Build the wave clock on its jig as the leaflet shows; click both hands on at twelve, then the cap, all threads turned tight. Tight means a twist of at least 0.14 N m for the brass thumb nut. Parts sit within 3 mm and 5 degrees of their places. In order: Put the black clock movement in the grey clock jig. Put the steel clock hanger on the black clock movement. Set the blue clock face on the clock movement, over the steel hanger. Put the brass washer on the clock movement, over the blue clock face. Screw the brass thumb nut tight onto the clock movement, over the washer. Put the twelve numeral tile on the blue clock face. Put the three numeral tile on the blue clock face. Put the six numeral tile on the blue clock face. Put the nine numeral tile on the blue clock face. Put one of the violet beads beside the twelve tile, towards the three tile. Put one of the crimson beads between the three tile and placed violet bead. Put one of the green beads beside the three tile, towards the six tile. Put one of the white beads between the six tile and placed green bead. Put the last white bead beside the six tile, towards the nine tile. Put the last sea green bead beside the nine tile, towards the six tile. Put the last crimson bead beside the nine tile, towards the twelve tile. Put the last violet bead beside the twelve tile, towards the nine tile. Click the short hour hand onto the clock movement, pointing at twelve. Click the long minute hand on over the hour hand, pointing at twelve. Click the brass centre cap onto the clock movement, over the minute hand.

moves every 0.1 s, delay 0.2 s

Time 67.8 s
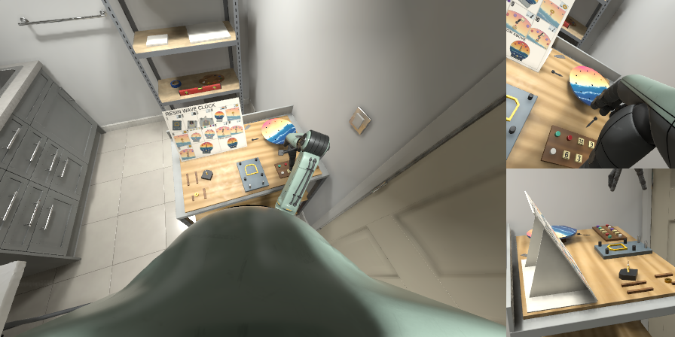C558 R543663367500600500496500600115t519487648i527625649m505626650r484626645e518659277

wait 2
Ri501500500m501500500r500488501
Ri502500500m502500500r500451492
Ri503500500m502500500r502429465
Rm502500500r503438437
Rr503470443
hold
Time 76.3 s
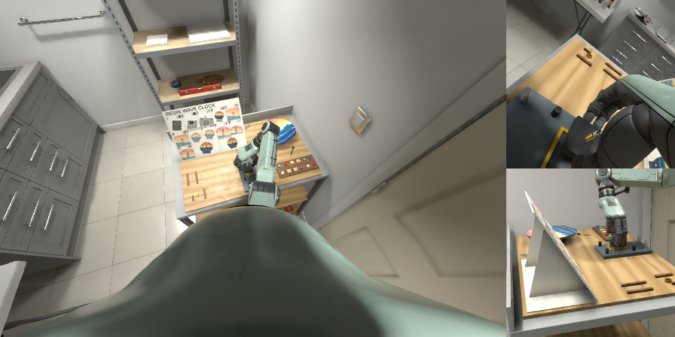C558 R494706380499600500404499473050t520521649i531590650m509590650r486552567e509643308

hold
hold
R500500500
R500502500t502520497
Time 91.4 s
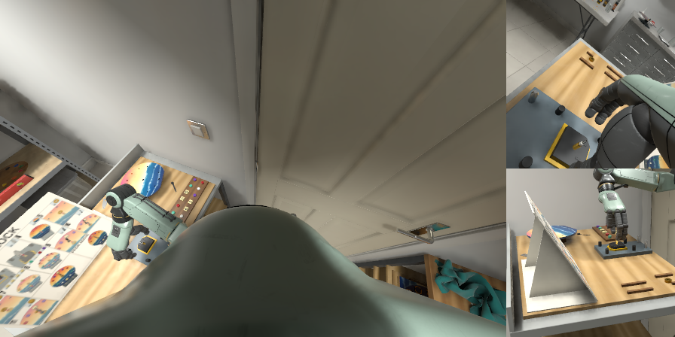C558 R377701279500600500462500407072t520510649i531602650m508602649r486548579e459655267

R502500504 B501500506
R502500504500501500500 B500500507
R503500504 B500500508
R503500504500501500500 B501500509
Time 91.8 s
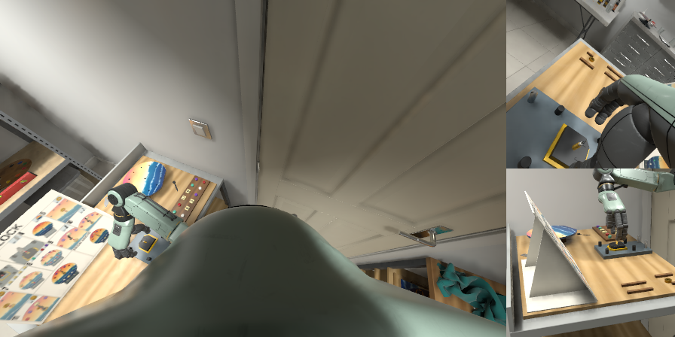C558 R378701280500600500461500408072t520510649i531602650m508602649r486548579e459655267

R503500505500502500500 B501500510
R504500507500502500500 B501500511
R505500507500502500500 B501500511
R505500507500502500500 B502500512
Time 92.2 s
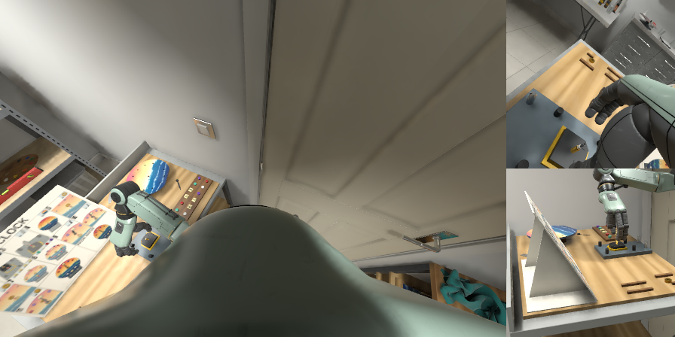C558 R379701282499600500459500409072t520510649i531602650m508602649r486548579e460655268

R505500508500502499500 B502500513
R505500509500503499500 B501500514
R506500510500503500500 B501500515
R507500509500503500500 B501500515
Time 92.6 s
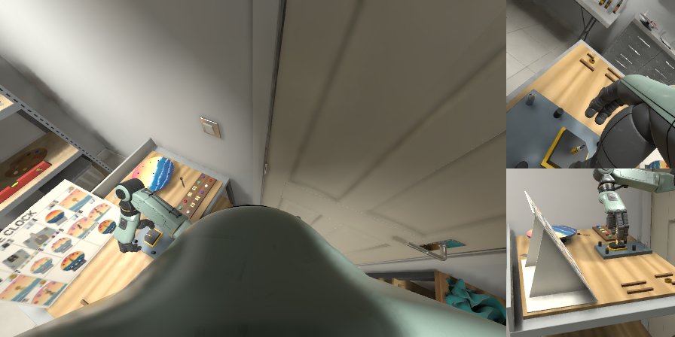C558 R381701286500600500456500410072t520510649i531602650m508602649r486548579e461655269

R507499510500503500500 B502500516
R507500511500503500500 B502500517
R507500512500503500500 B502500517
R508500512500503500500 B502500518
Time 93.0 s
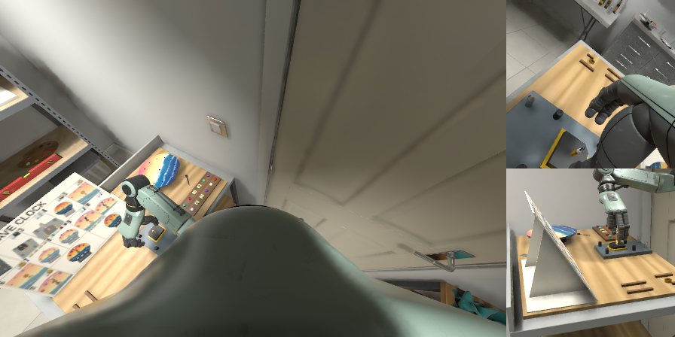C558 R384701290500600500452500412072t520510649i531602650m508602649r486548579e464656270

R509500512500503500500 B502500519
R509500512500503500500 B502500520
R510500512501504500500 B502500520
R510500513501504500500 B502500520
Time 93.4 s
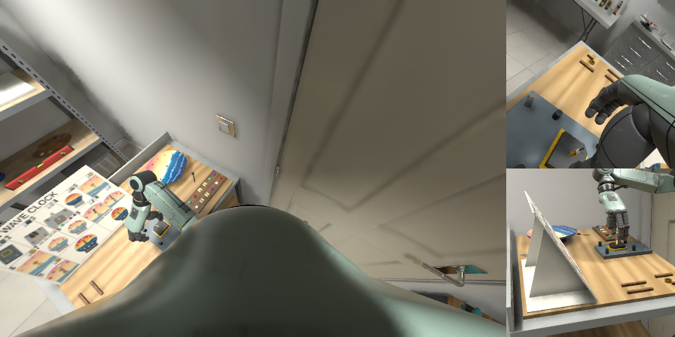C558 R388701295500600500448500415072t520510649i531602650m508602649r486548579e466656271

R511500513500504500500 B502500520
R511500513500504500500 B502500521
R512500514500504499500 B502500522
R512500514500504499500 B502500523
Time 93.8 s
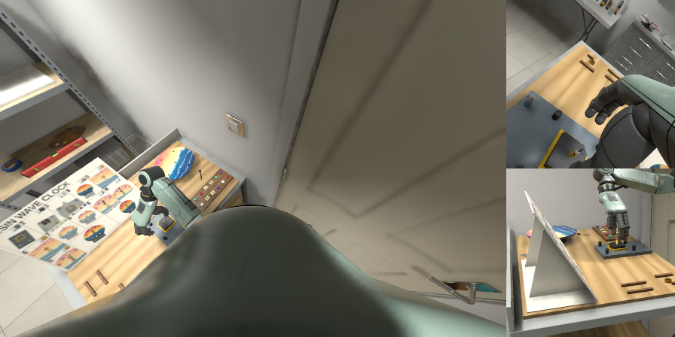C558 R392701301499600500443500418072t520510649i531602650m508602649r486548579e469657272

R512500513500505500500 B502500523
R513500513500505500500 B502500523
R514500514500504500500 B502500523
R515500514500504500500 B503500523
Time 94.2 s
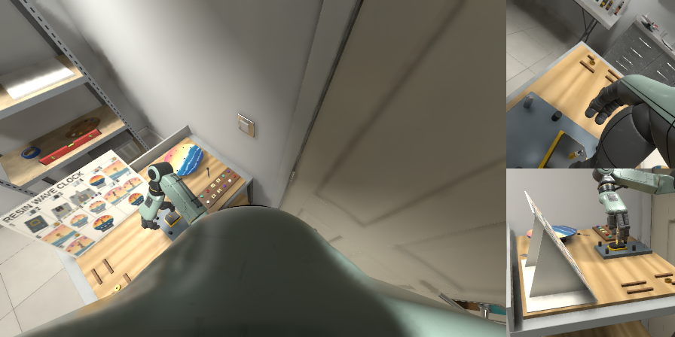C558 R398701307500600500437500422072t520510649i531602650m508602649r486548579e472658273

R515500513501505500500 B503500524
R515500514501505499500 B502500524
R515500513500504499500 B502500524
R515499513500504500500 B502500524
